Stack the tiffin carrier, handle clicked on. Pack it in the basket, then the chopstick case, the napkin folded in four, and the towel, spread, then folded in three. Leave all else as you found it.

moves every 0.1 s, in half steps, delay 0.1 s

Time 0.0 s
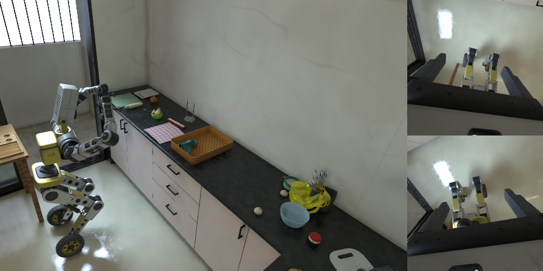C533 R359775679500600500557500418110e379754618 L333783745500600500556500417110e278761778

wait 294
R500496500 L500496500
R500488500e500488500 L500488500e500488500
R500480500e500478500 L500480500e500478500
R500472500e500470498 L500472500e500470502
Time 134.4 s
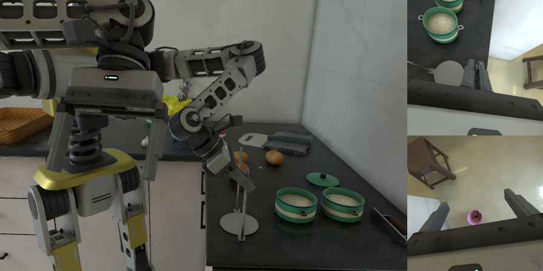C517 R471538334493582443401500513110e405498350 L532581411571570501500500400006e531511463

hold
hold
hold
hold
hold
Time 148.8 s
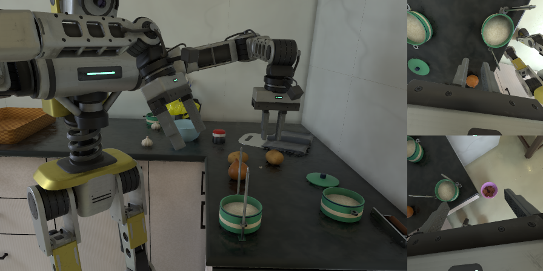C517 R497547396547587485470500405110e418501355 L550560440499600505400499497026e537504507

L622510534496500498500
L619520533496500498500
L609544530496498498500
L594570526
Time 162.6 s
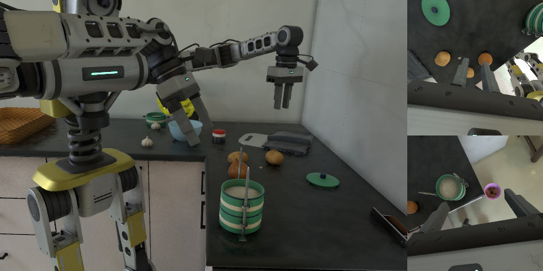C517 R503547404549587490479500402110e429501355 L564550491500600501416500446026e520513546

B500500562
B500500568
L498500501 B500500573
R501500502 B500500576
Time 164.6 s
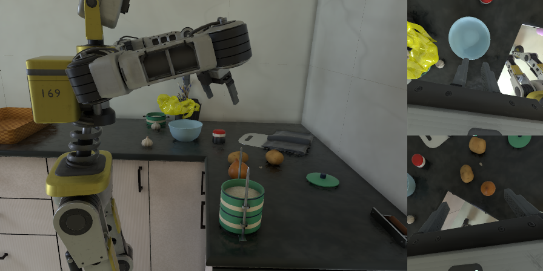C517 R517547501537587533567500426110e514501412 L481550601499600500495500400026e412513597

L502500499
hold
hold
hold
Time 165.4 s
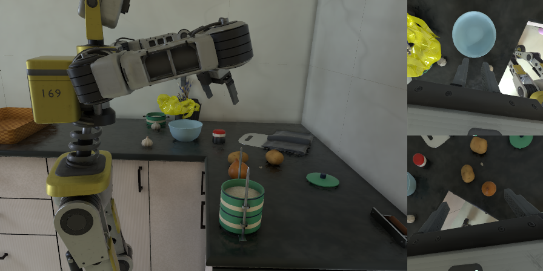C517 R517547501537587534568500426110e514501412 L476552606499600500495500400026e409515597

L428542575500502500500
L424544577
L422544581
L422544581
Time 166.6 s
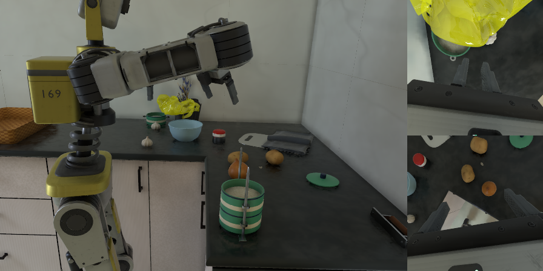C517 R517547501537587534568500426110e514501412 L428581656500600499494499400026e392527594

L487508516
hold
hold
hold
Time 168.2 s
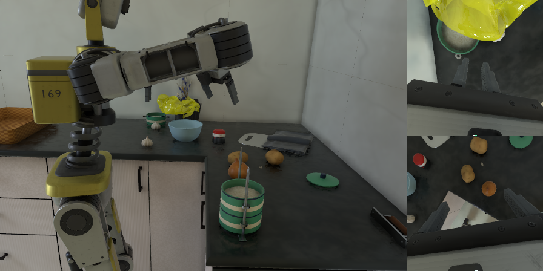C517 R517547501537587534568500426110e514501412 L426582658500600500494500400026e393526594

hold
hold
hold
hold
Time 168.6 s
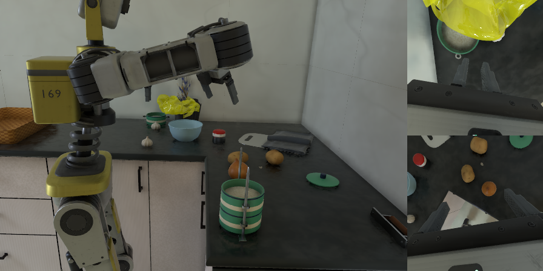C517 R517547501537587534568500426110e514501412 L426582658500600500494500400026e393526594

hold
hold
hold
hold
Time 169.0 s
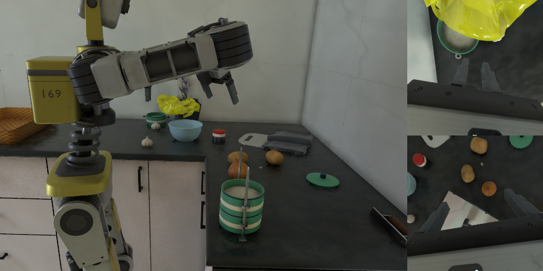C517 R517547501537587534568500426110e514501412 L426582658500600500494500400026e393526594

hold
hold
hold
hold
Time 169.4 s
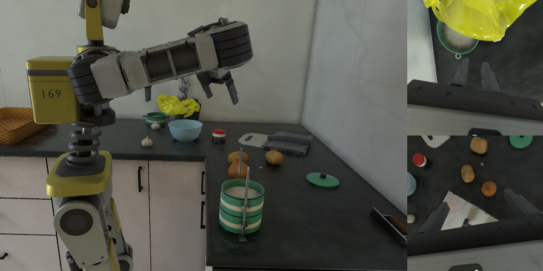C517 R517547501537587534568500426110e514501412 L426582658500600500494500400026e393526594

hold
hold
hold
hold
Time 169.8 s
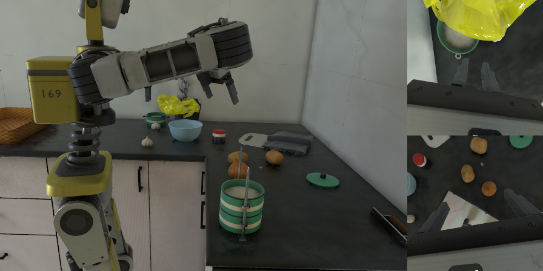C517 R517547501537587534568500426110e514501412 L426582658500600500494500400026e393526594

hold
hold
hold
hold
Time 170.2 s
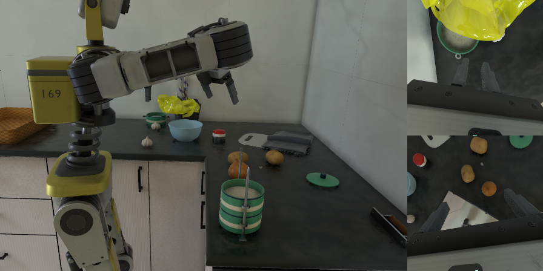C517 R517547501537587534568500426110e514501412 L426582658500600500494500400026e393526594

hold
hold
hold
hold
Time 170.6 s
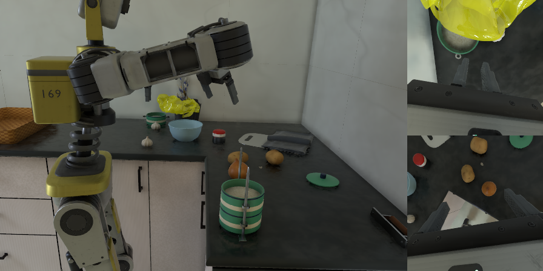C517 R517547501537587534568500426110e514501412 L426582658500600500494500400026e393526594

hold
hold
hold
hold
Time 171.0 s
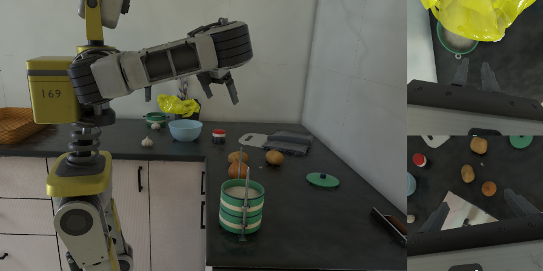C517 R517547501537587534568500426110e514501412 L426582658500600500494500400026e393526594

hold
hold
hold
hold
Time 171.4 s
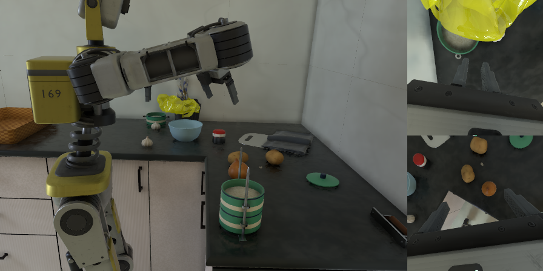C517 R517547501537587534568500426110e514501412 L426582658500600500494500400026e393526594

hold
hold
hold
hold
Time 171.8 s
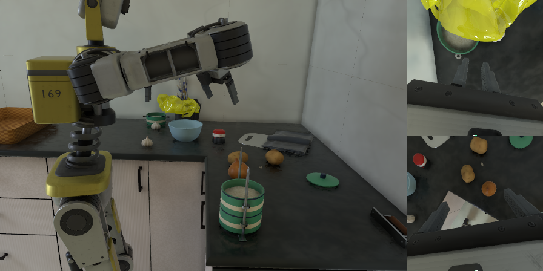C517 R517547501537587534568500426110e514501412 L426582658500600500494500400026e393526594

hold
hold
hold
hold
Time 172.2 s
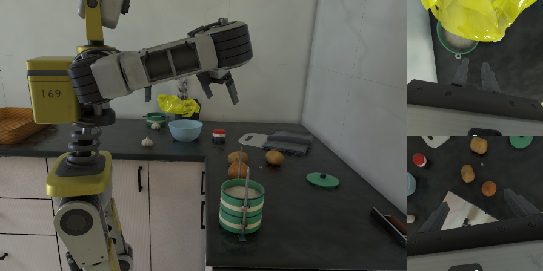C517 R517547501537587534568500426110e514501412 L426582658500600500494500400026e393526594

hold
hold
hold
hold
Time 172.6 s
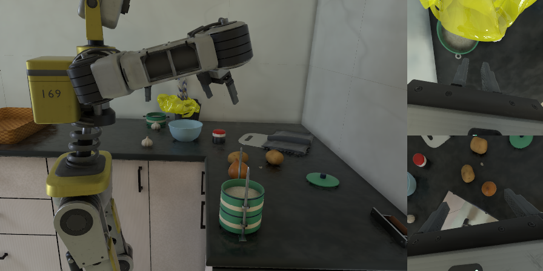C517 R517547501537587534568500426110e514501412 L426582658500600500494500400026e393526594

hold
hold
hold
hold
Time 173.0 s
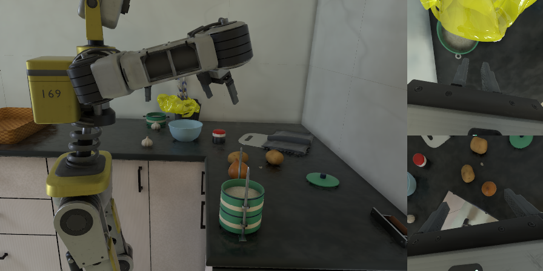C517 R517547501537587534568500426110e514501412 L426582658500600500494500400026e393526594

hold
hold
hold
hold
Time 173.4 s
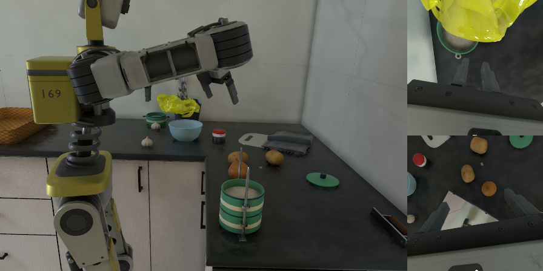C517 R517547501537587534568500426110e514501412 L426582658500600500494500400026e393526594

hold
hold
hold
hold
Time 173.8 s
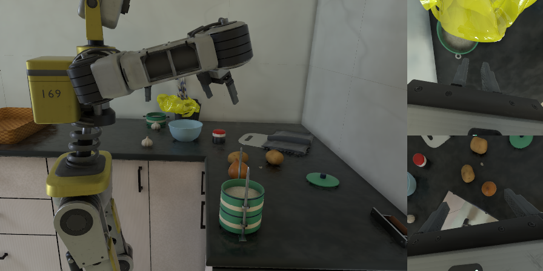C517 R517547501537587534568500426110e514501412 L426582658500600500494500400026e393526594

hold
hold
hold
hold
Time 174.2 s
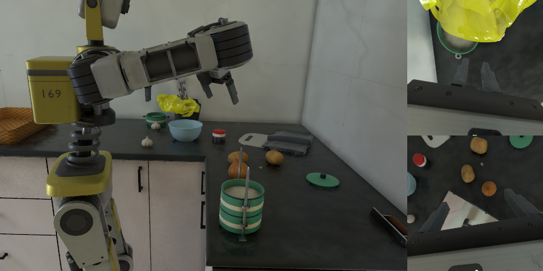C517 R517547501537587534568500426110e514501412 L426582658500600500494500400026e393526594

hold
hold
hold
hold
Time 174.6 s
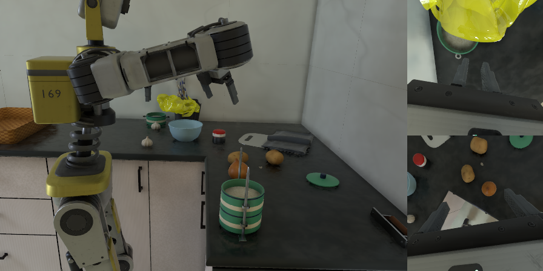C517 R517547501537587534568500426110e514501412 L426582658500600500494500400026e393526594

hold
hold
hold
hold
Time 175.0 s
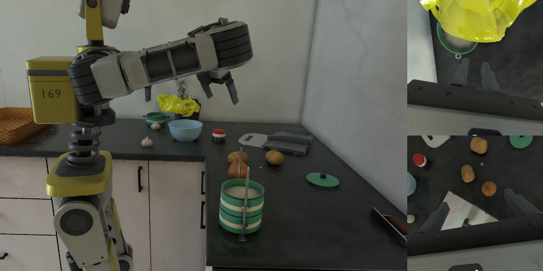C517 R517547501537587534568500426110e514501412 L426582658500600500494500400026e393526594

hold
hold
hold
hold
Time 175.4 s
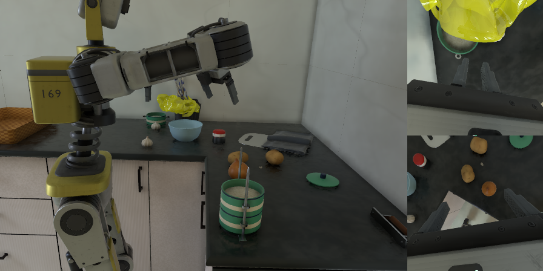C517 R517547501537587534568500426110e514501412 L426582658500600500494500400026e393526594

hold
hold
hold
hold
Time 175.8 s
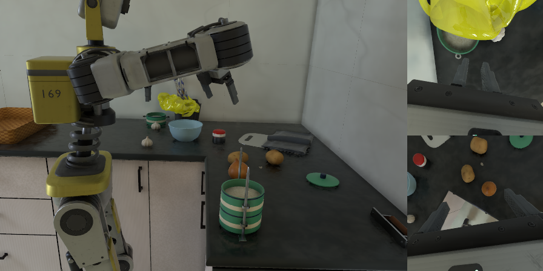C517 R517547501537587534568500426110e514501412 L426582658500600500494500400026e393526594

hold
hold
hold
hold
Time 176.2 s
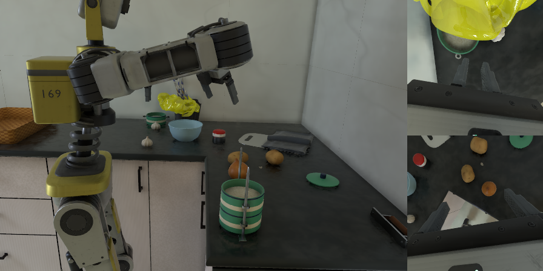C517 R517547501537587534568500426110e514501412 L426582658500600500494500400026e393526594

hold
hold
hold
hold
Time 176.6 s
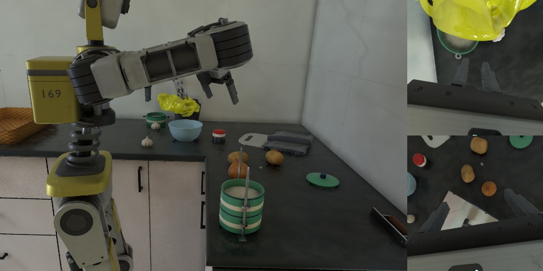C517 R517547501537587534568500426110e514501412 L426582658500600500494500400026e393526594

hold
hold
hold
hold
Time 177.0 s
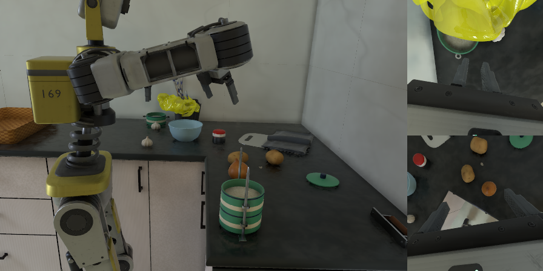C517 R517547501537587534568500426110e514501412 L426582658500600500494500400026e393526594

hold
hold
hold
hold
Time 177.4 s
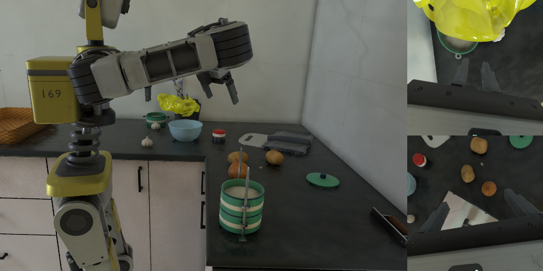C517 R517547501537587534568500426110e514501412 L426582658500600500494500400026e393526594

hold
hold
hold
hold
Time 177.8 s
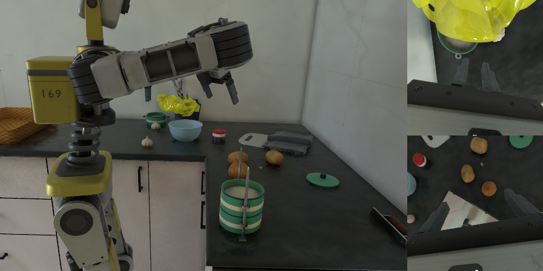C517 R517547501537587534568500426110e514501412 L426582658500600500494500400026e393526594

hold
hold
hold
hold
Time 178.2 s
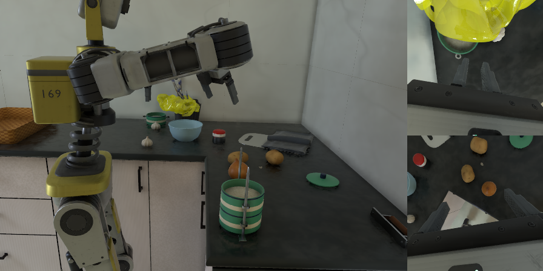C517 R517547501537587534568500426110e514501412 L426582658500600500494500400026e393526594

hold
hold
L512522499500498500500
L524548496499496498500
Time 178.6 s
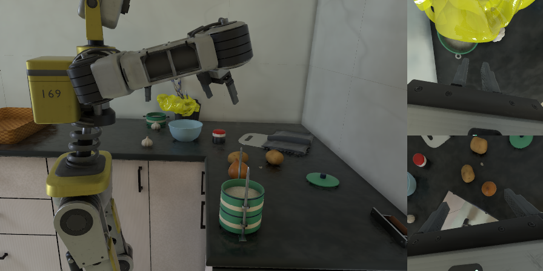C517 R517547501537587534568500426110e514501412 L426582658500600500494500400026e393526594

L533566495500494500500
L535574495500492500500
L528568495500492500500
L516558499
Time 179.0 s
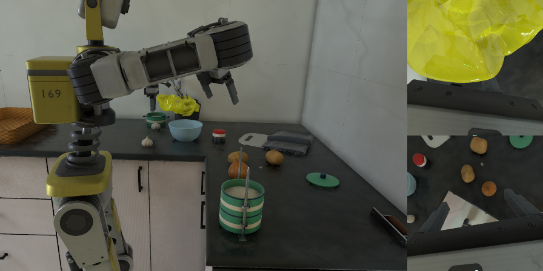C517 R517547501537587534568500426110e514501412 L434599657500600500499500400026e401523596

L507550500
L503544501
L500526500
hold
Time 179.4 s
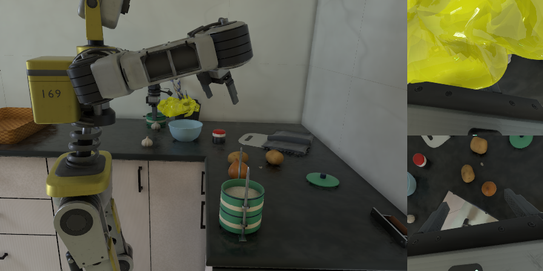C517 R517547501537587534568500426110e514501412 L435608657500600500500500400026e407524597

hold
hold
hold
hold
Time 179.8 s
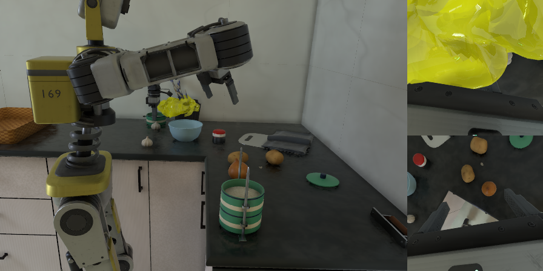C517 R517547501537587534568500426110e514501412 L435608657500600500500500400026e407524597

hold
hold
hold
hold
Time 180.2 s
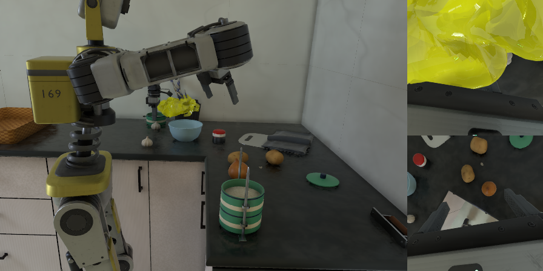C517 R517547501537587534568500426110e514501412 L435608657500600500500500400026e407524597

hold
hold
hold
hold
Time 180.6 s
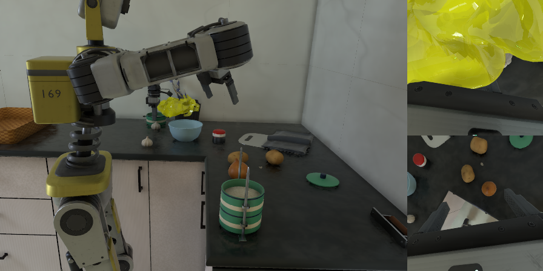C517 R517547501537587534568500426110e514501412 L435608657500600500500500400026e407524597

hold
hold
hold
hold
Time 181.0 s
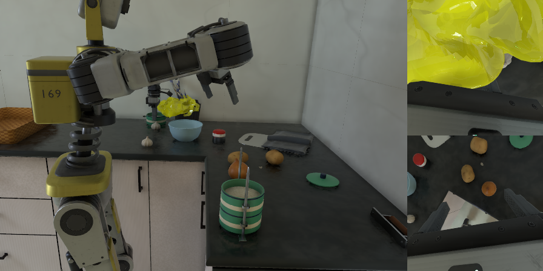C517 R517547501537587534568500426110e514501412 L435608657500600500500500400026e407524597

hold
hold
hold
hold
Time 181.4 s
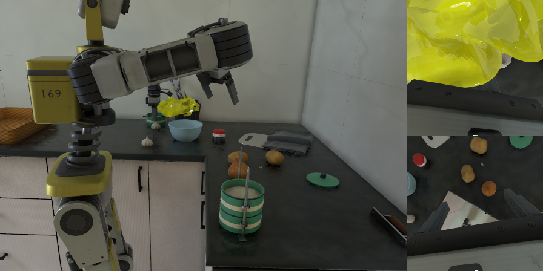C517 R517547501537587534568500426110e514501412 L435608657500600500500500400026e407524597

hold
hold
hold
hold
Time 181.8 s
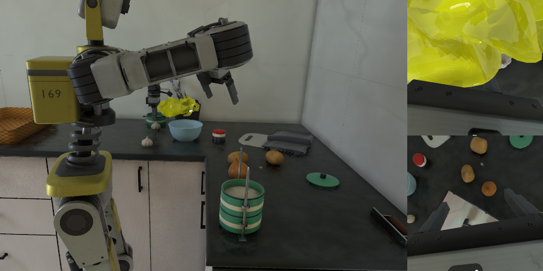C517 R517547501537587534568500426110e514501412 L435608657500600500500500400026e407524597

hold
hold
hold
hold
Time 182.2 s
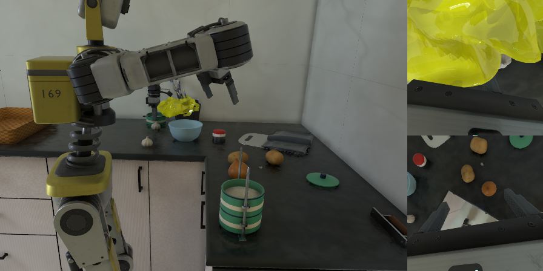C517 R517547501537587534568500426110e514501412 L435608657500600500500500400026e407524597

hold
hold
hold
hold
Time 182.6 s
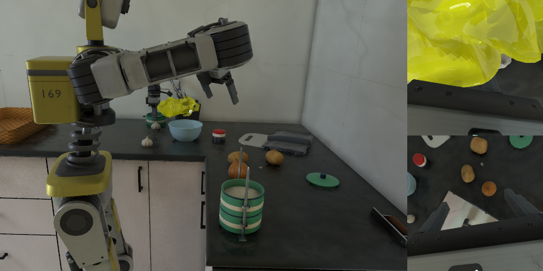C517 R517547501537587534568500426110e514501412 L435608657500600500500500400026e407524597

hold
hold
hold
hold
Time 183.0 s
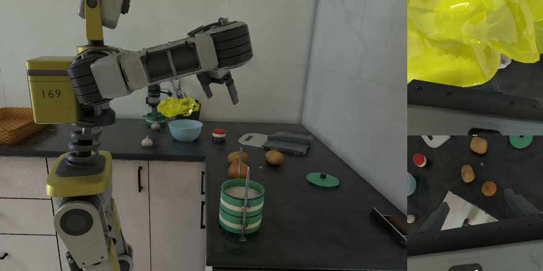C517 R517547501537587534568500426110e514501412 L435608657500600500500500400026e407524597

hold
hold
hold
hold
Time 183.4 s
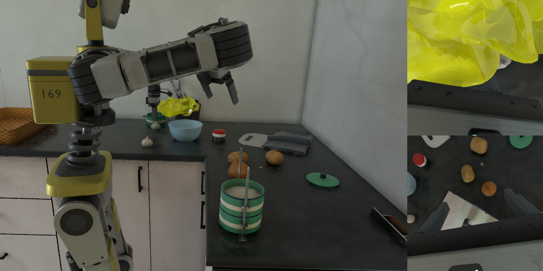C517 R517547501537587534568500426110e514501412 L435608657500600500500500400026e407524597

hold
hold
hold
hold
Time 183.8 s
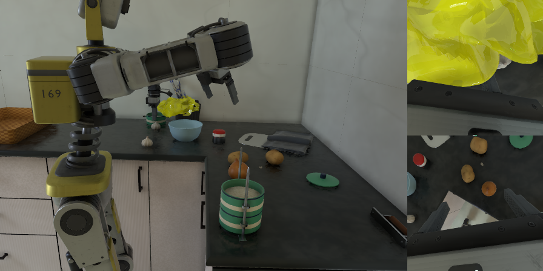C517 R517547501537587534568500426110e514501412 L435608657500600500500500400026e407524597

hold
hold
hold
hold
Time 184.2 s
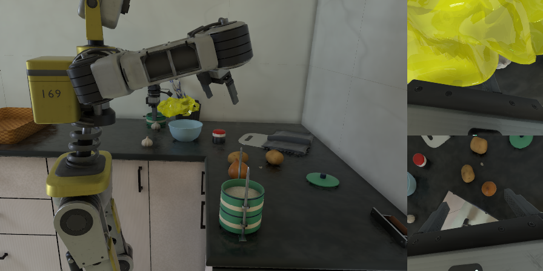C517 R517547501537587534568500426110e514501412 L435608657500600500500500400026e407524597

hold
hold
hold
hold
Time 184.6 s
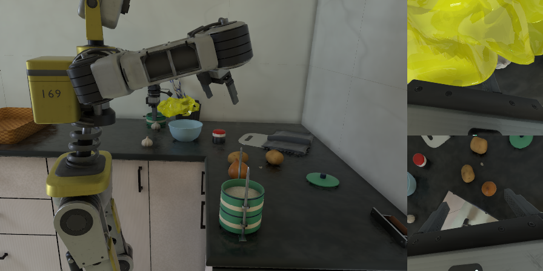C517 R517547501537587534568500426110e514501412 L435608657500600500500500400026e407524597

hold
hold
hold
hold
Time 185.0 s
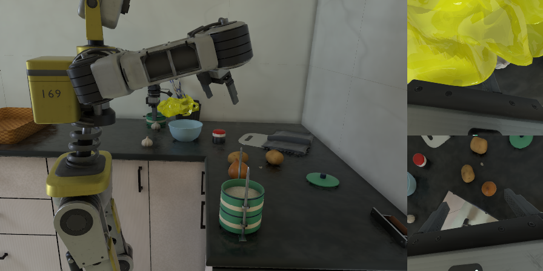C517 R517547501537587534568500426110e514501412 L435608657500600500500500400026e407524597

hold
R507498471498500504500 L500500500500500500474
R516494438493500507500
R533496413489500509500
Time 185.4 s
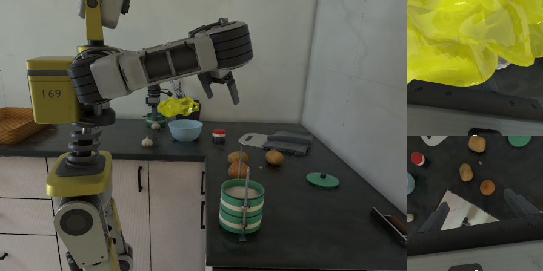C517 R518546497535588532568500426110e514501410 L435608657500600500500500400006e407524597

R547498398489500512500
R552500388489500512500e477516402
R550500384491500511500e470514405 L500496500
R542500380491500508500e463516409 L500476500
